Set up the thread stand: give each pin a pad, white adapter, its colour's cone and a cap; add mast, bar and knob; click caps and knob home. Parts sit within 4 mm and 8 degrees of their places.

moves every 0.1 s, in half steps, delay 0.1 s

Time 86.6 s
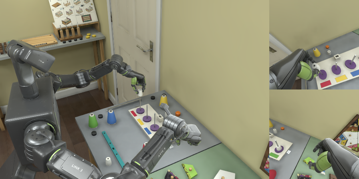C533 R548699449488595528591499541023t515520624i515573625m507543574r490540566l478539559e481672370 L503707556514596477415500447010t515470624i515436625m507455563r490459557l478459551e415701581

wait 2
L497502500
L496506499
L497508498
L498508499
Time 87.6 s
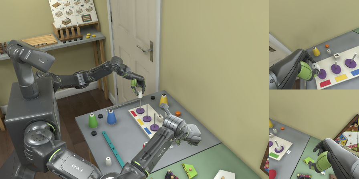C533 R548699449488595528591499541023t515520624i515573625m507543574r490540566l478539559e481672370 L503710556514596477415500447010t515470624i515436625m507455563r490457556l478458551e414703581

L498506499
hold
hold
hold
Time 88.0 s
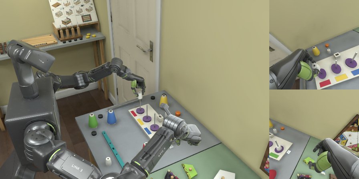C533 R548699449488595528591499541023t515520624i515573625m507543574r490540566l478539559e481672370 L503711556514596477415500447010t515470624i515436625m507455563r490457556l478458551e413704581

L497512500
L497528500
L497544500
L498554499498500499500
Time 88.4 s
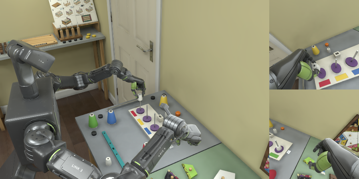C533 R548699449488595529591499541023t515520624i515573625m507543574r490540566l478539559e481672370 L503716556514596477415500447010t515470624i515436625m507455563r490457556l478458551e412705581

L498560499
L499558502
L499548502
L498536499
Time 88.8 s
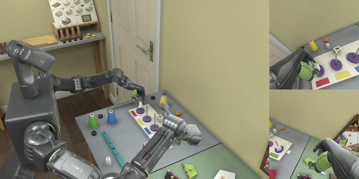C533 R548699449488595528591499541023t515520624i515573625m507543574r490540566l478539559e481672370 L503728556515596476415500448010t515470624i515436625m507455563r490457556l478458551e407710580

L498524499
L498516499
L497508500
hold
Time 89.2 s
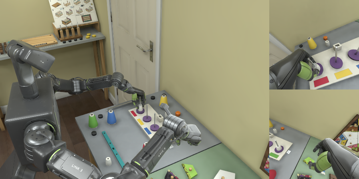C533 R548699449488595528591499541023t515520624i515573625m507543574r490540566l478539559e481672370 L503734556515596476415500448010t515470624i515436625m507455563r490457556l478458551e405712579

hold
hold
Lt500495499i501505499
Lt500501500i500501500
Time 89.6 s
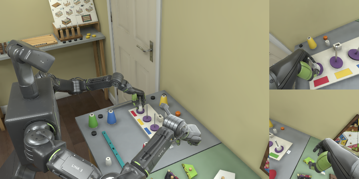C533 R548699449488595528591499541023t515520624i515573625m507543574r490540566l478539559e481672370 L503734556515596476415500447010t515471624i515436625m507455563r490457556l478458551e405712579

Lt500502500i500498500
Lt500504500i500496500
Lt500507500i500492500m500500502r500501502l500501501
Lm500500506r500500504l501502505
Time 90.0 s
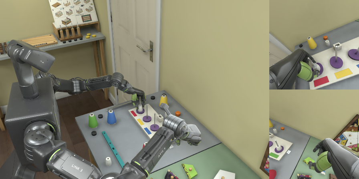C533 R548699449488595528591499541023t515520624i515573625m507543574r490540566l478539559e481672370 L503734556515596476415500447015t515474624i515433625m507455563r490457556l478458551e405712579

Lm500502507r500501504l500501503
Lm500501507r500502506l501502504
L498492499m500500505r500502505l501502503
L498484499r500501504l501501503
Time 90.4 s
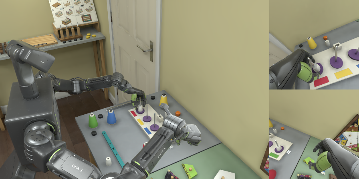C533 R548699449488595528591499541023t515520624i515573625m507543574r490540566l478539559e481672370 L503734556515596476415500447022t515479624i515427625m507457571r490459562l478460556e405712579

L498468499m500500502
L499452502r500500502l500500502
L499430502
L498410499500502500500l500500501
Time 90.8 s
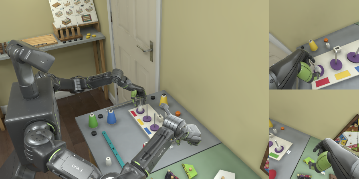C533 R548699449488595528591499541023t515520624i515573625m507543574r490540566l478539559e481672370 L503726556515596476415500447022t515479624i515427625m507457574r490460566l479461559e407710579

L519416494500512500500
L554452487500524500500
L580488483500534500500
L590510480500536500500
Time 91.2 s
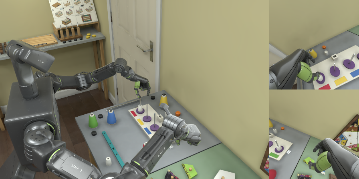C533 R547699449488595528591499541023t515520624i515573625m507543574r490540566l478539559e481672370 L510713554512596475409500458022t515479624i515427625m507457574r490460566l478461559e417704579

L590520480500536500500
L588526479500536497500
L584534481500536497500
L578546484500536497500
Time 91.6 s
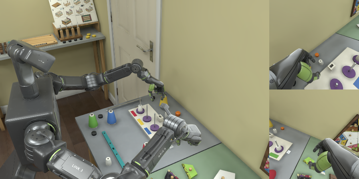C533 R548699449488595528591499541023t515520624i515573625m507543574r490540566l478539559e481672370 L530718549503596472401499485022t515479624i515427625m507457574r490460566l478461559e431700570

L563554488501532496500
L542556493502526497500
L521548498501518498500
L506534499501510498500
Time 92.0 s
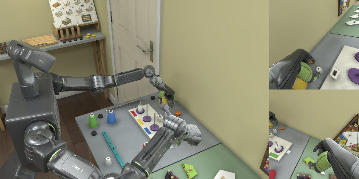C533 R548699449488595529591499541023t515520624i515573625m507543574r490540566l478539559e481672370 L541729547497596472400499508022t515479624i515427625m507457574r490460566l478461559e443696560

L499522502
hold
L497500500
hold
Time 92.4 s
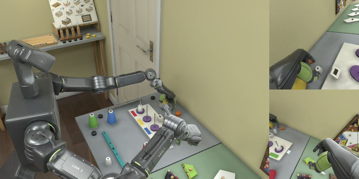C533 R548699449488595529591499541023t515520624i515573625m507543574r490540566l478539559e481672370 L542733547497596473401500510022t515479624i515427625m507457574r490460566l478461559e445696558

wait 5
L496498502
hold
hold
hold
L495506497
